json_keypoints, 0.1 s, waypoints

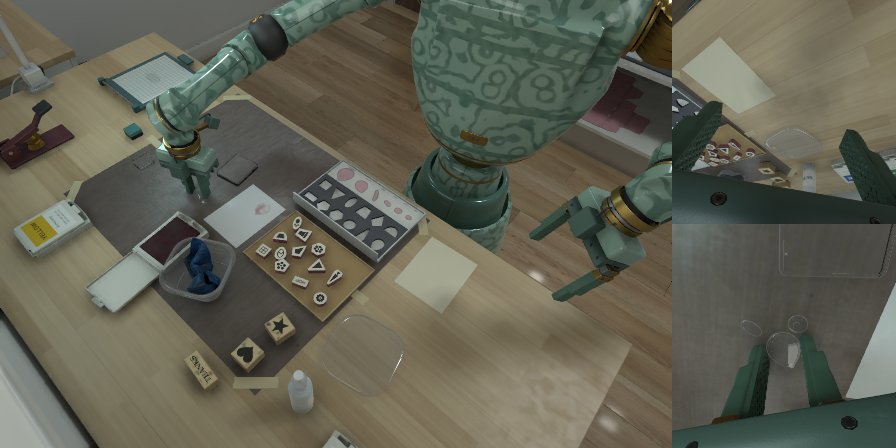R 507 -499 12, 1 0 -100, -16 99 0, 27. L 466 196 177, 21 -36 -91, 86 50 0, 100. Base. Camera 951 60 753, -54 -26 -80, -46 89 2
{"right": {"points": [505.0, -499.2, 132.2, 510.5, -522.5, 12.2, 503.0, -475.7, 12.1]}, "left": {"points": [441.4, 239.1, 286.3, 518.4, 226.5, 177.1, 414.5, 166.1, 176.9]}, "base": [0.0, 0.0, 0.000]}

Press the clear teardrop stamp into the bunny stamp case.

{"right": {"points": [506.2, -499.6, 142.6, 511.1, -521.0, 22.5, 503.5, -477.2, 22.6]}, "left": {"points": [441.9, 239.0, 286.1, 518.9, 226.4, 176.9, 414.9, 166.1, 176.8]}, "base": [-0.1, 0.4, 0.000]}
